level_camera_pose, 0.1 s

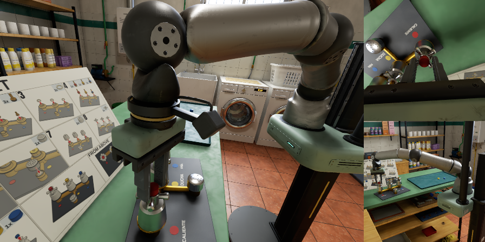R -32 217 225, 0 100 0, -53 0 -85, 31. Base. Camera 1210, 3 39 92, 100 -8 0
R492554306500600500447500415031 B500500500

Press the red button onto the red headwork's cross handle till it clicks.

R492554306500600500447500415032
